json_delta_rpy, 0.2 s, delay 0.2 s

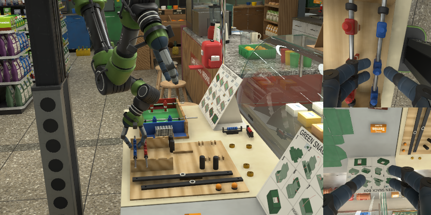R 345 -665 1306, 35 2 -94, -6 100 0, 36, tips 0 -27 145, 12 26 147, -12 26 147. L 228 -120 880, 0 0 -100, -100 1 0, 20, tips 0 19 145, 12 -18 146, -12 -18 147. Base. Camera 234 -1723 1559, 7 95 -31, 100 -8 -4

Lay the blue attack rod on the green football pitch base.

{"left": {"position": {"x": -0.1, "y": -0.7, "z": -0.9}, "grip": 0.00, "thumb": {"thumb_x": 0.0, "thumb_y": -4.3, "thumb_z": 0.0}, "index": {"index_x": 0.0, "index_y": 3.1, "index_z": 0.0}, "middle": {"middle_x": 0.0, "middle_y": 4.0, "middle_z": 0.1}}}
